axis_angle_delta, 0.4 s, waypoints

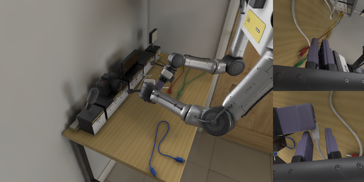R 454 -15 859, 48 44 -76, 4 -88 -48, 27. L 497 -3 865, 5 -88 -48, 2 -48 88, 6. Base. Camera 413 824 1493, 15 -77 -62, -98 -17 -2

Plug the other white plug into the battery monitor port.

right position: 0.0 0.1 0.1
left position: 0.1 0.0 -0.1; gripper: 0.0
